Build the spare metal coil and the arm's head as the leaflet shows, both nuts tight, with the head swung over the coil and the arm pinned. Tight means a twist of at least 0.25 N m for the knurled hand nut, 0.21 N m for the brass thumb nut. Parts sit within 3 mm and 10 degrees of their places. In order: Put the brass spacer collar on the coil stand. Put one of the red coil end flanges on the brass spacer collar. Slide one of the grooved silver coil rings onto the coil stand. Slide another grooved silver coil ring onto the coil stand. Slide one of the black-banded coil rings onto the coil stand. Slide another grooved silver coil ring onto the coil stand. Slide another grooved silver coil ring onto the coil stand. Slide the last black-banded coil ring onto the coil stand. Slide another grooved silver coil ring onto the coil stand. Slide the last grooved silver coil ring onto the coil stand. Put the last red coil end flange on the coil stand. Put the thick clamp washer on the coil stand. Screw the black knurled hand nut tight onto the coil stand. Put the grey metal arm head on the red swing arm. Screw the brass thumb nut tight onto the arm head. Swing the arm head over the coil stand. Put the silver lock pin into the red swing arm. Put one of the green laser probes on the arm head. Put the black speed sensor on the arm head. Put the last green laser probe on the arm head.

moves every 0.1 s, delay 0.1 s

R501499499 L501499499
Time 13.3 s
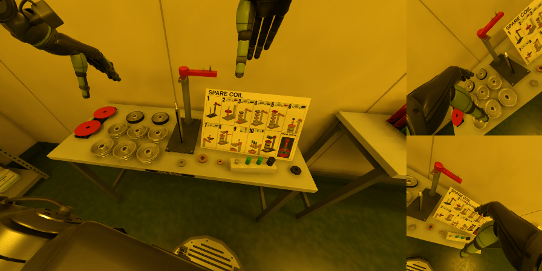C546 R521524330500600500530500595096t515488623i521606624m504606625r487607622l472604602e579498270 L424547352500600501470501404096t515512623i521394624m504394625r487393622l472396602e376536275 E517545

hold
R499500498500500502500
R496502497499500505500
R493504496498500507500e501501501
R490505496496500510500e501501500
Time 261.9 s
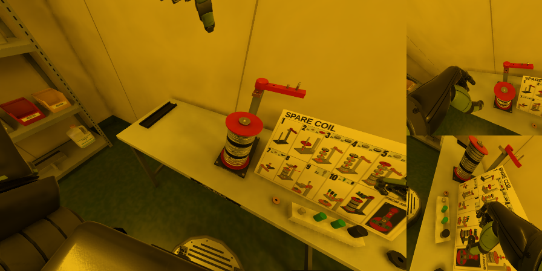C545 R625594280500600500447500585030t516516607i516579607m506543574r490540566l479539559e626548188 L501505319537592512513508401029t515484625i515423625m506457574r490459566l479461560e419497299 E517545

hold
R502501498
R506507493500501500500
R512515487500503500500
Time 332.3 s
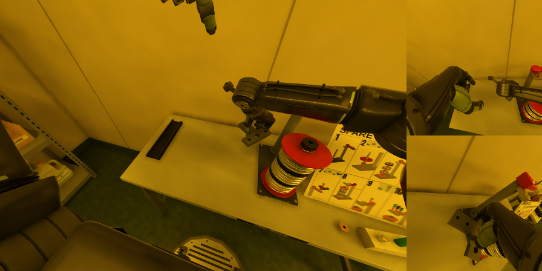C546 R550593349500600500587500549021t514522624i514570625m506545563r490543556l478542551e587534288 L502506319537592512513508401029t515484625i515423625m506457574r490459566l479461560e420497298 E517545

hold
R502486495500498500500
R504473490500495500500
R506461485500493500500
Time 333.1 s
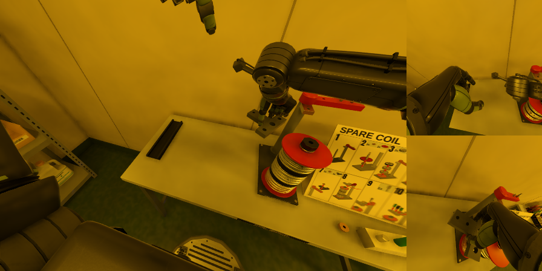C546 R556568340500600500578500563021t514522624i514570625m506545563r490543556l478542551e597522277 L502505319537592512513508401029t515484625i515423625m506457574r490459566l479461560e420497298 E517545

R531459489500491500500e524488473
R536463492500491500500e525493472
R540468494500491500500e524497473
R543472496500491500500e522500474
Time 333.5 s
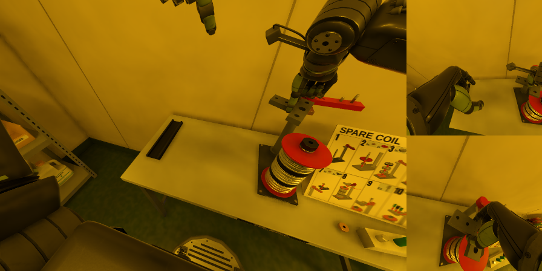C546 R571552337500600500568500573021t514522624i514570625m506545563r490543556l478542551e608519264 L502506319537592512513508401029t515484625i515423625m506457574r490459566l479461560e419497298 E517545

R545474498500491500500e520503475
R547478499500492500500e519505476
R548481500500492500500t503525493
R549484502501491500500
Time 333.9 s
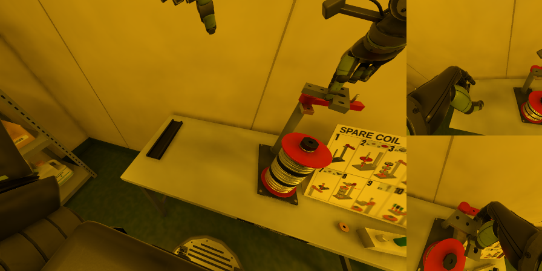C546 R592543337500600500558501582021t514521624i514570625m506545563r490543556l478542551e616520254 L502505319537592512513508401029t515484625i515423625m506457574r490459566l479461560e419497298 E517545

R549487503501491500500
R549490503500491499500
R549493503500491499500
R549496505501491500500e505506494
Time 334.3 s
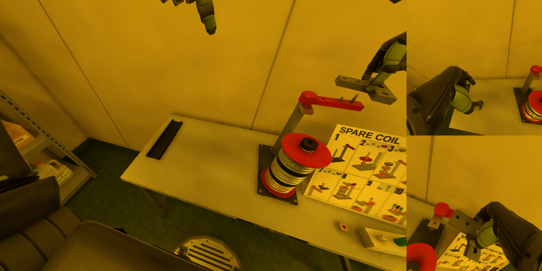C546 R615539338500600499546501589021t515521624i514570625m506545563r490543556l478542551e620525250 L502506319537592512513508401029t515484625i515423625m506457574r490459566l479461560e419497298 E517545

R549500505501491500500e503505498
R547505505501492499500e502507502
R542510505501492499500
R529512504500494499500
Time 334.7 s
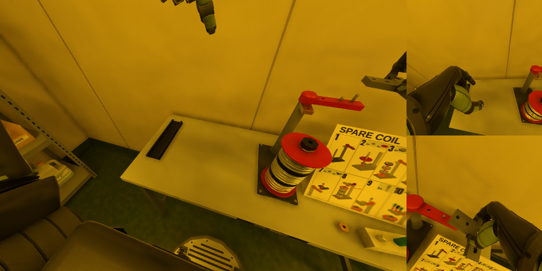C546 R636542341499600500534500594021t515521624i514570625m506545563r490543556l478542551e621528250 L502505319537592512513508401029t515484625i515423625m506457574r490459566l479461560e419497298 E517545

R517511502500496499500
R506504501
hold
hold
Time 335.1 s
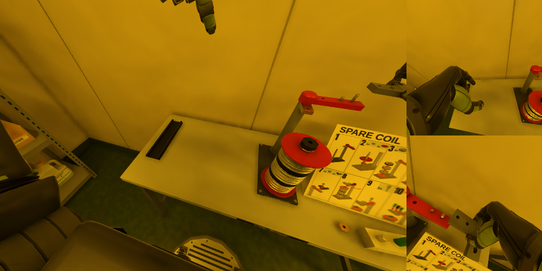C546 R641546342499600500530500595021t515521624i514570625m506545563r490543556l478542551e621530251 L502505319537592512513508401029t515484625i515423625m506457574r490459566l479461560e419497298 E517545

hold
hold
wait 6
R497497499
hold
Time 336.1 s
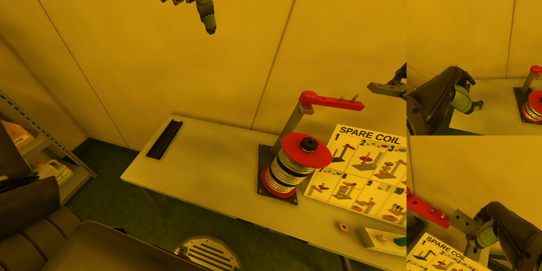C546 R641546342500600500530500595021t515521624i514570625m506545563r490543556l478542551e621529251 L502505319537592512513508401029t515484625i515423625m506457574r490459566l479461560e419497298 E517545

hold
hold
R490497501500500499500
R481497504499500498500
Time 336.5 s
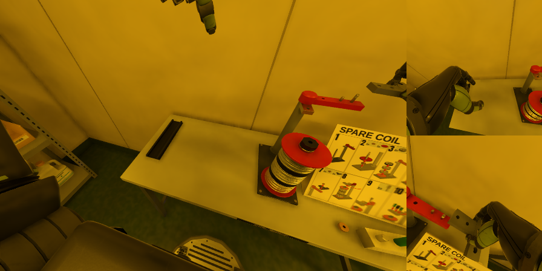C546 R639546342500600500531500595021t515521624i514570625m506545563r490543556l478542551e621529251 L502505319537592512513508401029t515484625i515423625m506457574r490459566l479461560e419497298 E517545

R475497506499500498500
R474498507499500497500
R476498506
R480499504499500498500t501525493
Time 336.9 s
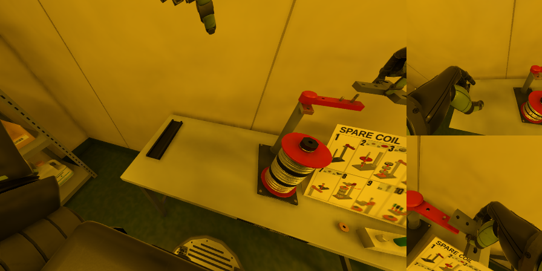C546 R629546345504600498531500595021t515521624i514570625m506545563r490543556l478542551e620529253 L502505319537592512513508401029t515484625i515423625m506457574r490459566l479461560e419497298 E517545

R487501502499500499500
R492503501e499498501
R496502500
hold
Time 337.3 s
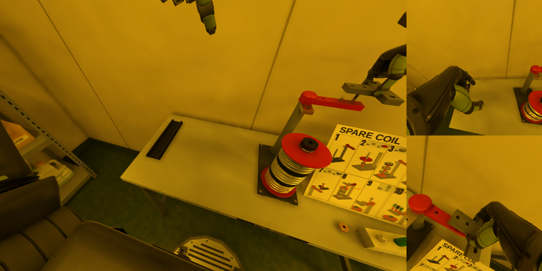C546 R626547346504600498531501595021t515521624i514570625m506545563r490543556l478542551e620528254 L502506319537592512513508401029t515484625i515423625m506457574r490459566l479461560e419497298 E517545

hold
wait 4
R499499499
R499500499499501499500
R499502499
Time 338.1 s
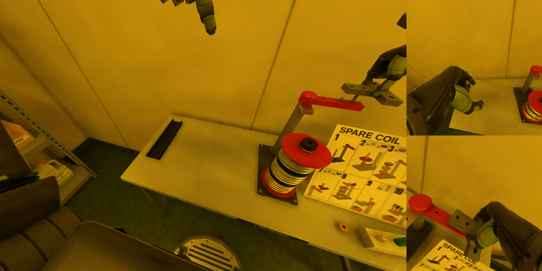C546 R626548346504600498531501595021t515521624i514570625m506545563r490543556l478542551e620528254 L502506319537592512513508401029t515484625i515423625m506457574r490459566l479461560e419497298 E517545

R498503499
R499504499
R499503499
R499504499
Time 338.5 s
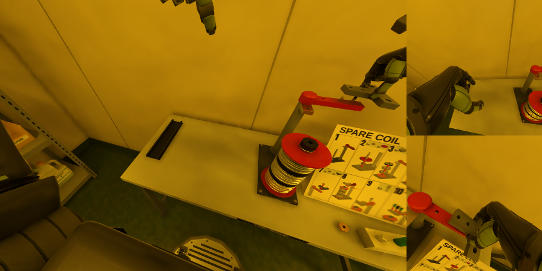C546 R626550346505600497531501595021t515521624i514570625m506545563r490543556l478542551e620529254 L502506319537592512513508401029t515484625i515423625m506457574r490459566l479461560e419497298 E517545

R499505499
R499498500
hold
R499497499
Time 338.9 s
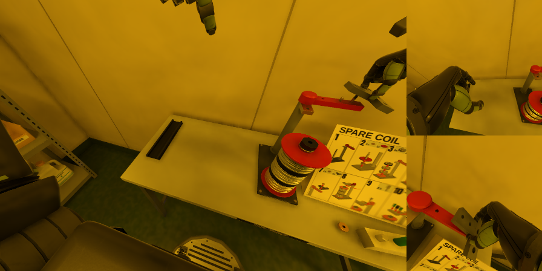C546 R626550346505600497531502595021t514521624i514570625m506545563r490543556l478542551e620529254 L502506319537592512513508401029t515484625i515423625m506457574r490459566l479461560e419497298 E517545

hold
hold
hold
R499492499
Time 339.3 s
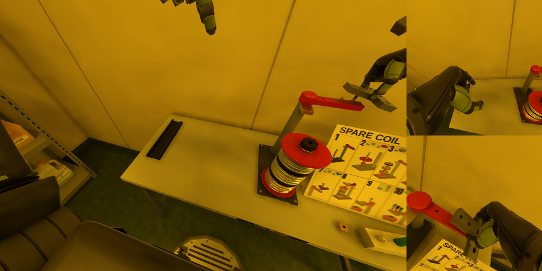C546 R626550346505600497531502595021t514521624i514570625m506545563r490543556l478542551e620529254 L502506319537592512513508401029t515484625i515423625m506457574r490459566l479461560e419497298 E517545

R499486499
R499482499
R500482499
R507487496501500501500
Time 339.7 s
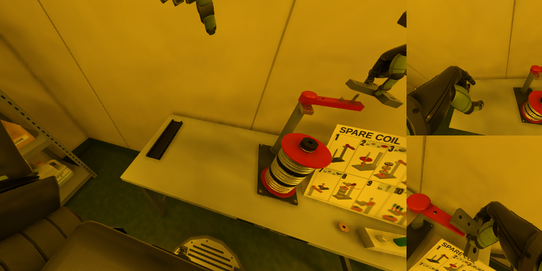C546 R626545346505600497531502595021t514521624i514570625m506545563r490543556l478542551e618527255 L502506319537592512513508401029t515484625i515423625m506457574r490459566l479461560e419497298 E517545

R516493493501499502500
R524496492502499502500
R526498491502500502500
R522499492502500502500
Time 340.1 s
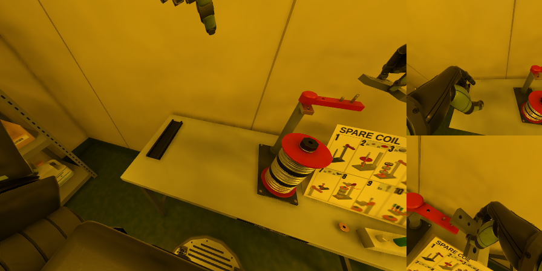C546 R635543344502600499530501595021t514521624i514570625m506545563r490543556l478542551e620528253 L502506319537592512513508401029t515484625i515423625m506457574r490459566l479461560e419497298 E517545

R515499494
R507498497
hold
R498497499500500500500
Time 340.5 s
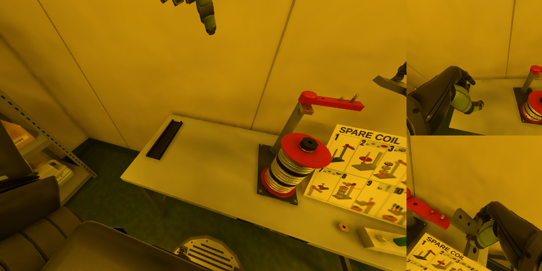C546 R641544342500600500530500595021t514521624i514570625m506545563r490543556l478542551e621529252 L502506319537592512513508401029t515484625i515423625m506457574r490459566l479461560e419497298 E517545

hold
hold
hold
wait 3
E492498
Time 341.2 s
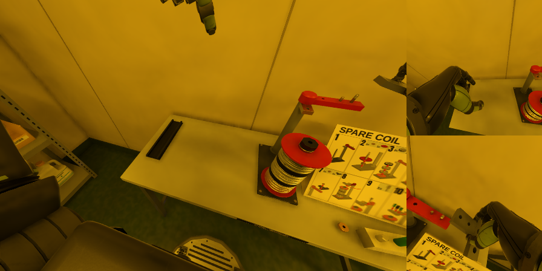C546 R641544342500600500530500595021t514521624i514570625m506545563r490543556l478542551e621529252 L502506319537592512513508401029t515484625i515423625m506457574r490459566l479461560e419497298 E517545

E468491
E435481
E404472
E385467
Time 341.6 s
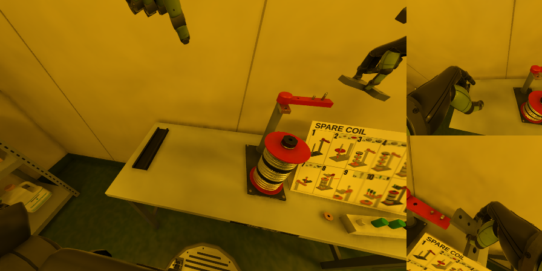C542 R612545370500600500508500600021t514521624i514570625m506545563r490543556l478542551e613530278 L482507316533592520535508407029t515484625i515423625m506457574r490459566l479461560e406498277 E504542

E385467
E403473
E437482
hold
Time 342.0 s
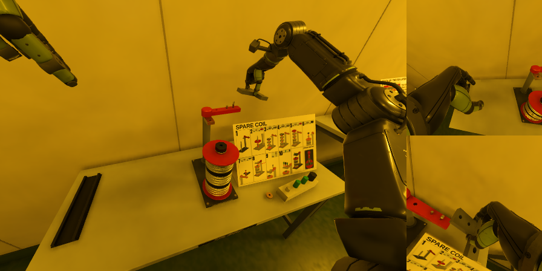C535 R541547403500600500465500594021t514521624i514570625m506545563r490543556l478542551e581533320 L446510299521592532572508431029t515484625i515423625m506457574r490459566l479461560e394501231 E479534

hold
hold
hold
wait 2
R491499495502500497500
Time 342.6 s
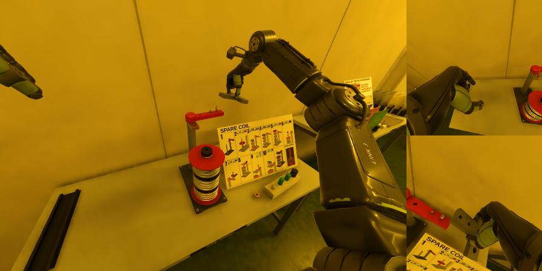C534 R534548405500600500461500592021t514521624i514570625m506545563r490543556l478542551e577533324 L443510296520592533575508434029t515484625i515423625m506457574r490459566l479461560e394501227 E477534

R483500491503500493500e498495498
R476501488504500490500
R473502487504501489500
R475503487504501489500
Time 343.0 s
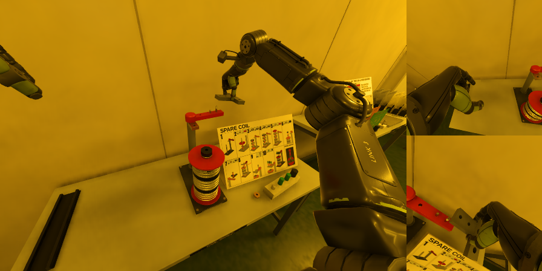C534 R526549401512599505461500592021t514521624i514570625m506545563r490543556l478542551e575531324 L443510296520592533575508434029t515484625i515423625m506457574r490459566l479461560e394501227 E477534

R480503490503501491500
R488504493502500494500
R493505495501500497500
hold
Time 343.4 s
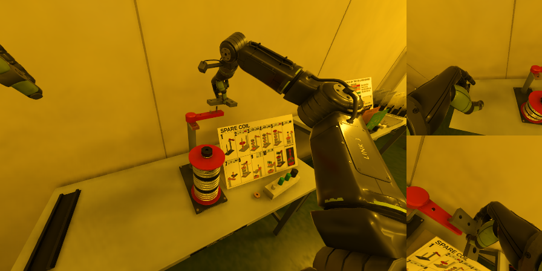C534 R519551398523597509462501592021t514521624i514570625m506545563r490543556l478542551e572530325 L443510296520592533575508434029t515484625i515423625m506457574r490459566l479461560e395501227 E477534

R499499498t503525493i504477493
hold
hold
hold
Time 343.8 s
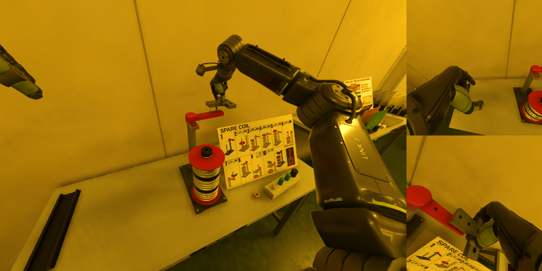C534 R519552398523597509462501593021t515521624i515570625m506545563r490543556l478542551e572531325 L444510296520592533575508434029t515484625i515423625m506457574r490459566l479461560e395501227 E477534

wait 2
R500499499501500499500
R501500499502500498500
R501502499
R500503499
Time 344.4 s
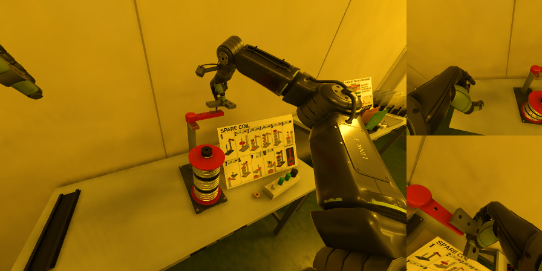C534 R519553398525596510462500593021t515521624i515570625m506545563r490543556l478542551e572531325 L443510296520592533575508434029t515484625i515423625m506457574r490459566l479461560e395501227 E477534

R499503499
R499503498
R500503498
R500503499
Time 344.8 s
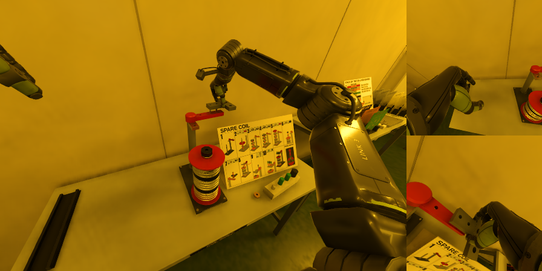C534 R519555398525596510462500593021t515521624i515570625m506545563r490543556l478542551e573532325 L443510296520592533575508434029t515484625i515423625m506457574r490459566l479461560e394501227 E477534

R500501499
R500500499
R500499498
R498498497
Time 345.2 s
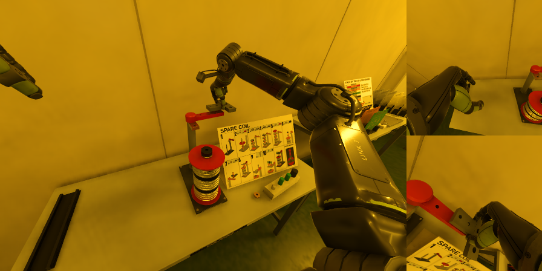C534 R519557399525596510462500593021t515521624i515570625m506545563r490543556l478542551e574533325 L443510296520592533575508434029t515484625i515423625m506457574r490459566l479461560e394501227 E477534

hold
R498498498
R499498498
R500498499
R501498499
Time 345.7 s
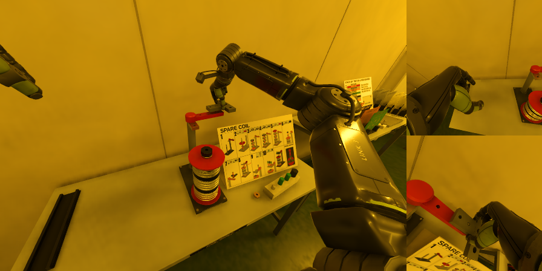C534 R519557398525596510462500593021t515522624i515570625m506545563r490543556l478542551e573533325 L443510296520592533575508434029t515484625i515423625m506457574r490459566l479461560e394501227 E477534

R501498499500499500500
R500498498
R499499498500502500500
R498499498
